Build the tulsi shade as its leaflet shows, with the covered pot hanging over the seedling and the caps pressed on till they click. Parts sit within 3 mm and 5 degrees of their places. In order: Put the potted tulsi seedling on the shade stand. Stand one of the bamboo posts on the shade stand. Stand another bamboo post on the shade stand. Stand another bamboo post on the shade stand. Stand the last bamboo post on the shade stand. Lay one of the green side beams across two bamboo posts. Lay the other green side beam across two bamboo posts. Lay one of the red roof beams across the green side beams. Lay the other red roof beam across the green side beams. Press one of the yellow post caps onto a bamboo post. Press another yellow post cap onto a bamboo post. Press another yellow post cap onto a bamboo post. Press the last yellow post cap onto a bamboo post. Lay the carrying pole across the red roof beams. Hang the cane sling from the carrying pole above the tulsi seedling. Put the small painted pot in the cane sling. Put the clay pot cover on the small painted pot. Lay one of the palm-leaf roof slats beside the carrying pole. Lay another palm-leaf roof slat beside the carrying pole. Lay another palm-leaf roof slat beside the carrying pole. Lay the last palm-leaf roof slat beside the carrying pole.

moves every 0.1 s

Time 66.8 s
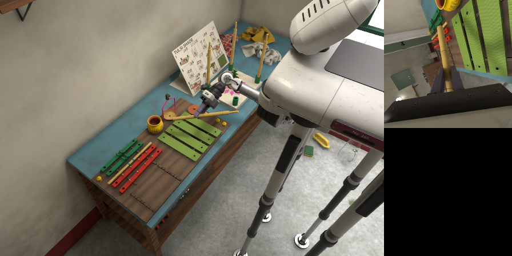C550 R507757483439554442544584532016e621756486

R534490537481522486500e526490487
R532491536481522486500
R532491536481522486500
R533491537482522486500
R533491537482522486500
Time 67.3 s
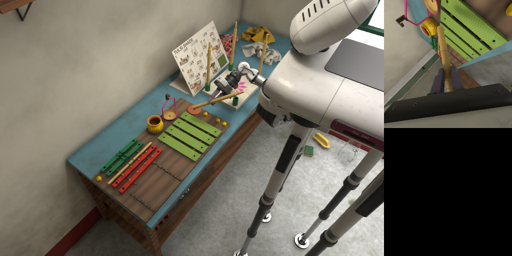C550 R524752503431553451567572482016e634749481

R533492537482522486500e519482496
R533492536482522486500
R533492536482522486500
R533491537482522486500
R533492537482522486500
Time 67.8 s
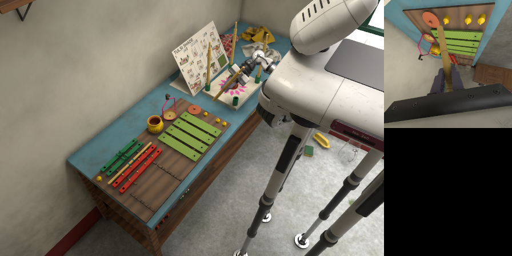C550 R540747520427557461566544439016e644737480

R533492536482522486500
R533493535482522487500
R532493534483521487500e508475505
R528497530486518489500e505480505
R521502524489514491500
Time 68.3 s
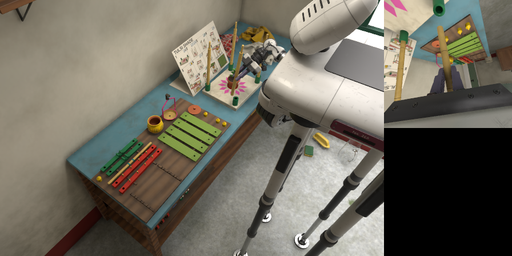C550 R557744540429564471541504409016e650723482

R512510515493509495500
R505514507
R501512503500501500500
hold
R500501500
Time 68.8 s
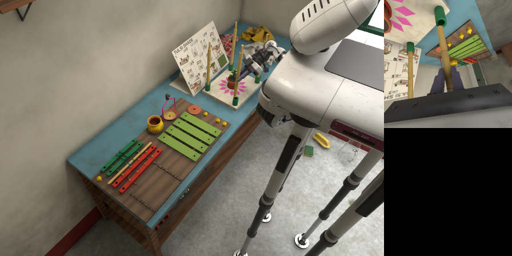C550 R560749543429565473535499407016e650723483

hold
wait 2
R502501498
R504502497
R504502497
hold
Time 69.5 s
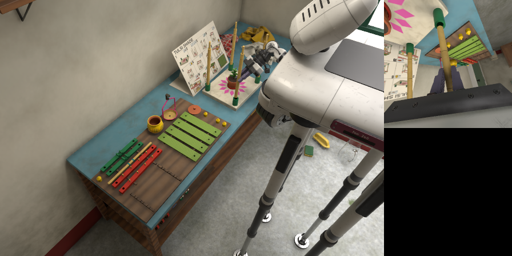C550 R561749542429565473535499406016e650723481

hold
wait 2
R501501500499501500500
R501503500
R501504500
R500505500
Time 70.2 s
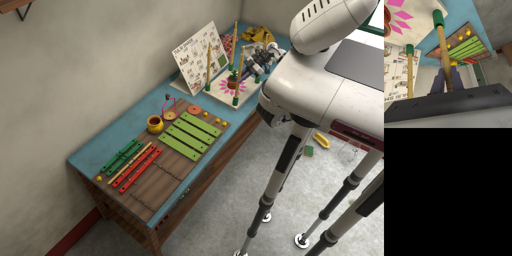C550 R561750542429565473535498406016e650724481

R500506500
R500506500
R500506500
R500505500
R500505500
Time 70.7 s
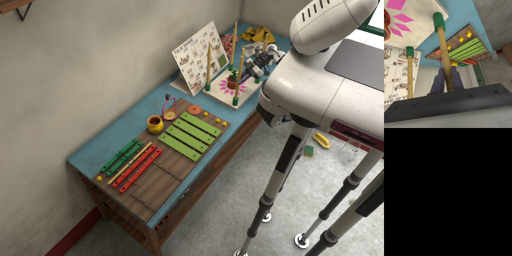C550 R561753542429565473535499406016e650725480

R500505500
R500506500
R500506500
R500506500
R500505500
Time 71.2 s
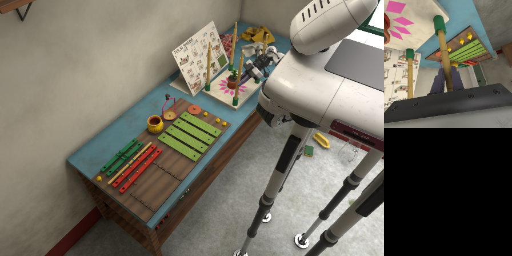C550 R561756542429565473535498406016e650726480

R500505500
R500506500
R500506500
R500506500
R500505500
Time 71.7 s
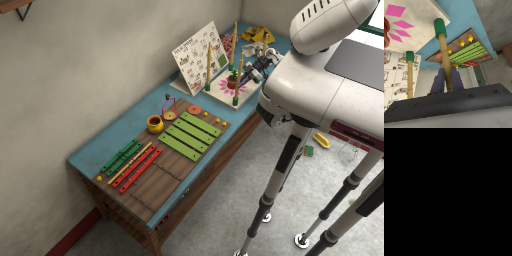C550 R561760542429565473535498406016e650728480

R500505500
R500506500
R500506500
R500505500
R500505500
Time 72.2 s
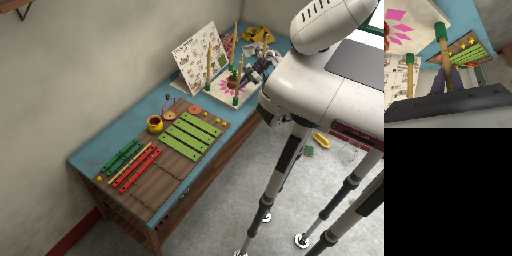C550 R561762542429565473535498406016e649729479

R500504500
R500502500
R500501500
hold
hold
R500501500500500500528
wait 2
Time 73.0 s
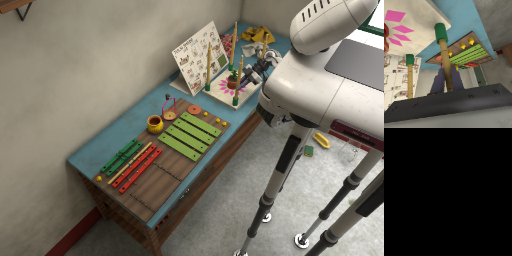C550 R561763542429565473535499406016e649729479

hold
hold
hold
Re497506500
Re494513498
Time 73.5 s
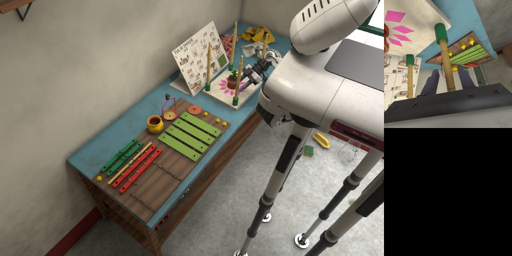C550 R561764542429565473535498406044e649730479

Re491518498
R502499501e492517498
R513496505e497508498
R525490509500500500485e502498499
R529476508500500499500e504493500
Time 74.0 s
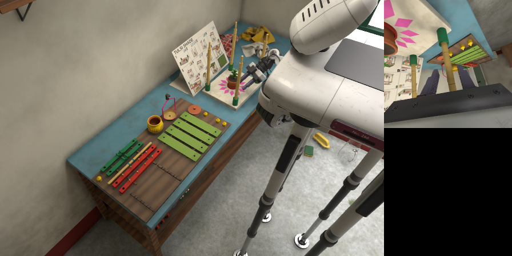C550 R568761544429565472535498406044e647736478

R525463503e504491502
R516452497501498498500e504488504
R510446494502498498500e505483506
R508444493502498498500e507476507
R507444492501498498500
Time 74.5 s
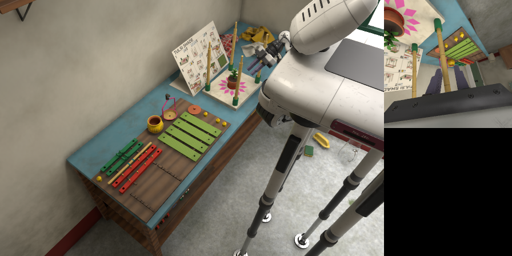C550 R576734542432568473537500407029e649728480

R507444492501497498500e510462507
R506444492501497499500e509459507
R507444492501498499500e508458505
R506444492501498498500e506457504
R504445491501498498500e504457503
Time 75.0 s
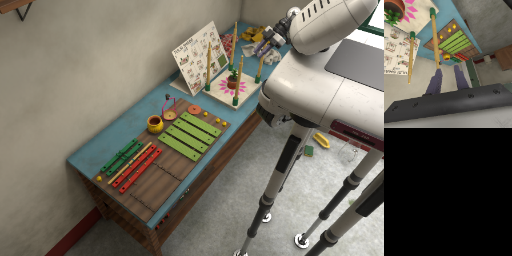C550 R579704538435571472541501409029e654706483

R497447488501497498500e502456503
R481459483502496498500
R465475479502496498500
R455495478502496498500
R451511480501497498500
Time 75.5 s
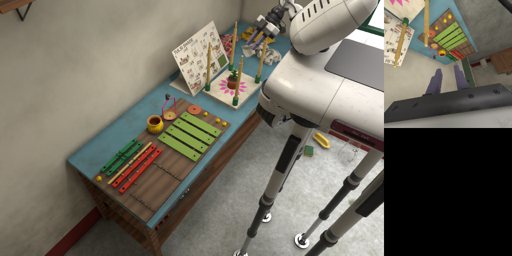C550 R564690529440575471547502412029e652691486

R450520481501497499500
R450522481501497499500
R451522481501497499500
R451523481501497499500
R450523481501497499500
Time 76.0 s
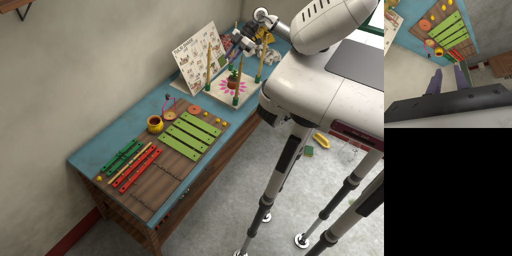C550 R538701518444577469551502414029e645691495

R451522481501497499500e477501524
R456520483502498499500e476502523
R463517486501498500500e481501518
R473512490501499500500e483499514
R482509494e489500509
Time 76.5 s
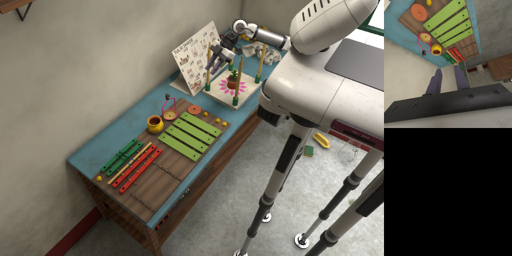C550 R520709511447578468555503416029e634691505

R491504498e495500504
R497501499e498498501
R500500500
hold
hold
hold
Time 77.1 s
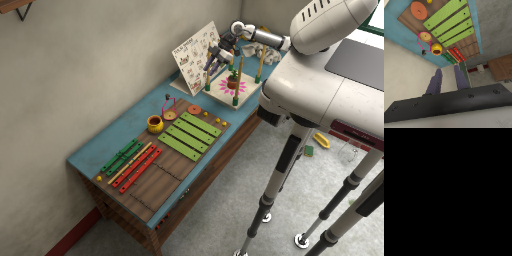C550 R517711510447578469554503416029e633690506

R492503497500499500500
R483507493
R476511491501498499500
R471513489501498499500
R462517486501498499500
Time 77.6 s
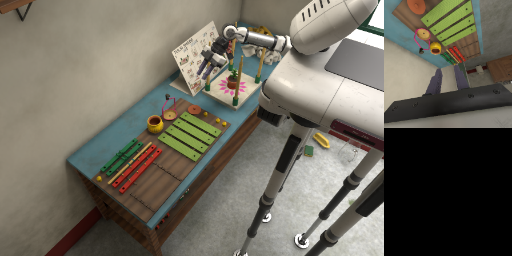C550 R508715507448579468557504418029e626689511

R455520483501498499500e459498522
R451522481501497498500
R451522481501497499500
R451522482502497499500
R450521482502497499500
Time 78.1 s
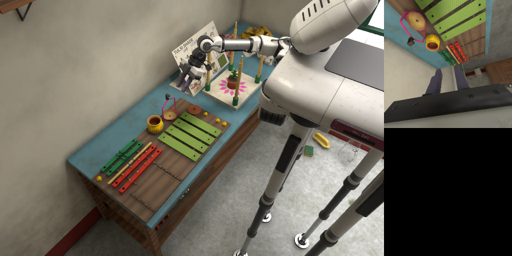C550 R486725498452581467561503420029e602687521

R450521481501498499500
R450522481501498499500e443504507
R450522482502497499500e442507504
R450522482502497498500
R452523480502497498500
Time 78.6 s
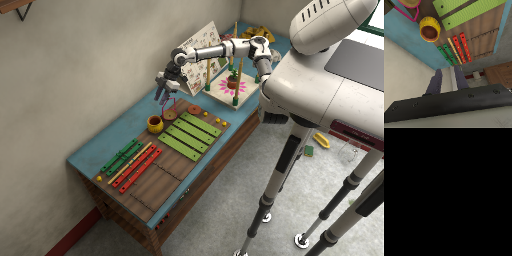C550 R457737487457584466565504425029e572689525

R454527478502497498500
R457529476503497497500
R460531474504497496500
R464533472505496495500
R467535470505495494500
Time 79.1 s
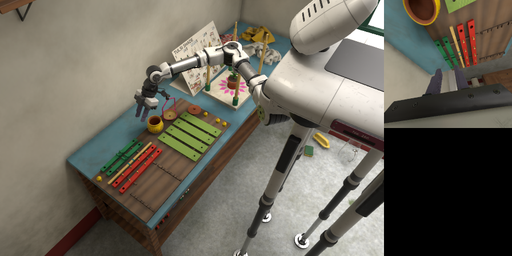C550 R435753473465588469571503429029e543692518

R471537468506495494500
R473539467506495494500
R475539466507495493500
R475539467507495493500
R477537470506495494500
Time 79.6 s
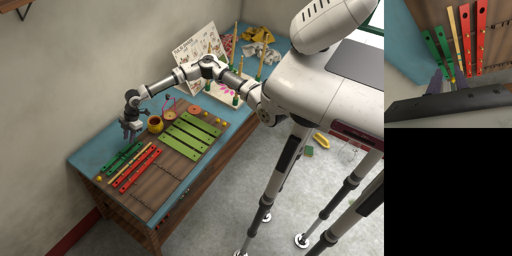C550 R421773456479595476578501437029e517698501

R481535475505496495500
R488528484503498496500
R495521492
R499512499501500500500
R500506500
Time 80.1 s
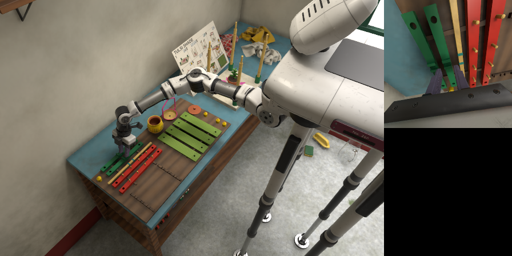C550 R416786448486597480580499440029e507705490

R499501500
hold
hold
hold
R500505500
R500510499500499501500
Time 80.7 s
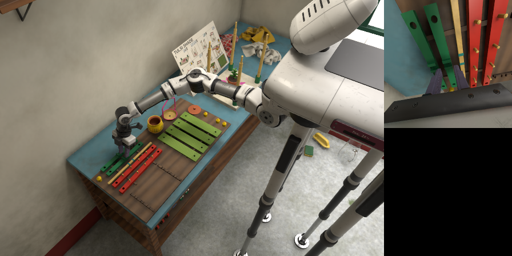C550 R416787448485597480580500440029e507705489

R500516499
R500519500
R500519500
R500515500
R500509500
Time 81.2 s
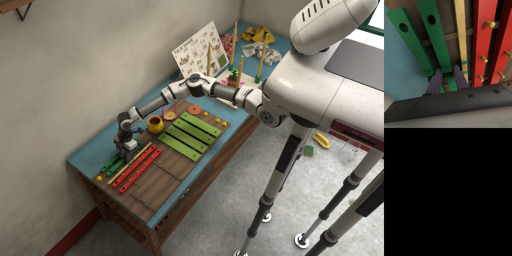C550 R416796448485597480581501441029e506710487

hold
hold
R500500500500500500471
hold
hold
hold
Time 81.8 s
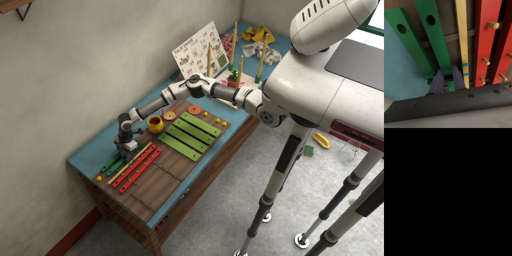C550 R416797448485597480580501441021e506711487

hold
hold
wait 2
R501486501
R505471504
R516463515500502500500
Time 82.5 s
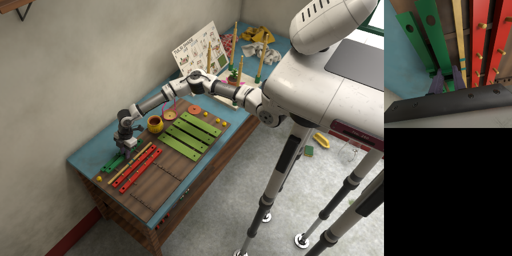C550 R416791449484597480580501441021e507707490

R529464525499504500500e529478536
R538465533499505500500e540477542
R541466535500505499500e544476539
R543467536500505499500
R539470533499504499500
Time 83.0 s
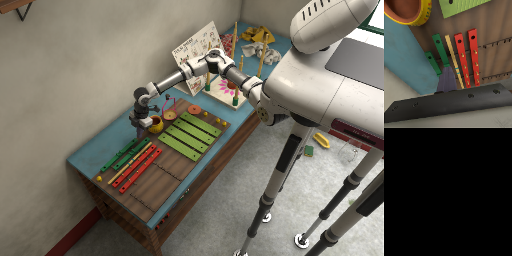C550 R437771467482597482575502433000e527694509

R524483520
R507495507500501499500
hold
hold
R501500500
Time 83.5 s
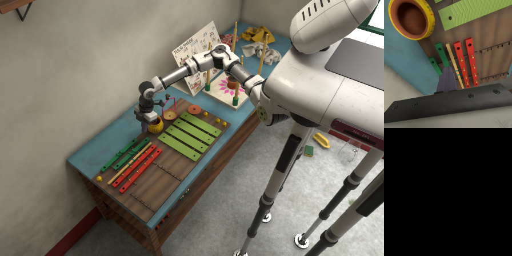C550 R440768470483597482574501432000e533691513

hold
hold
R491507493500499500529
R481514485500498500500
R472521477500496500500
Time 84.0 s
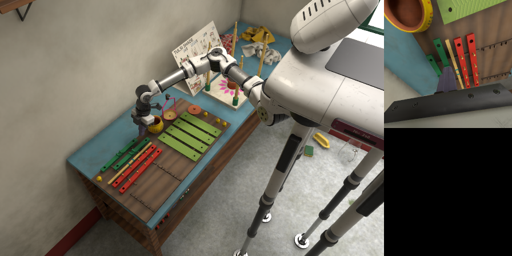C550 R435772466483597482575500434000e529693511

R467523474500496500500
R470525475500496500500
R475524480500497500500
R485521489
R493517495500499501500
